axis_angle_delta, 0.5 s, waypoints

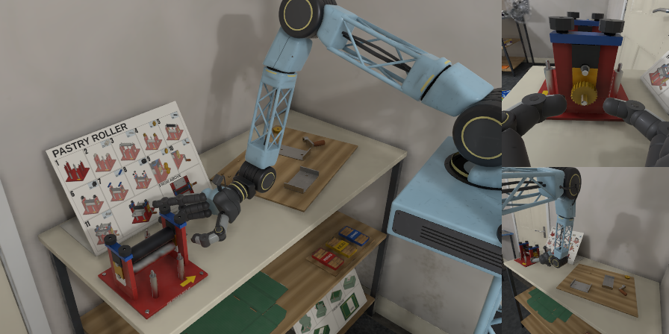R 648 346 915, 12 97 -20, 99 -12 0, 45, tips 0 -35 158, 30 125 157, 0 33 160, -30 125 157. Camera -66 1014 1707, 51 -68 -52, -80 -60 -1

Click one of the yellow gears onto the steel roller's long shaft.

position: 0.0 0.0 0.0; gripper: 1.5; thumb: 0.0 1.5 0.0; index: 0.0 0.0 0.0; middle: 0.0 -1.4 0.0; ring: 0.0 -0.1 0.0
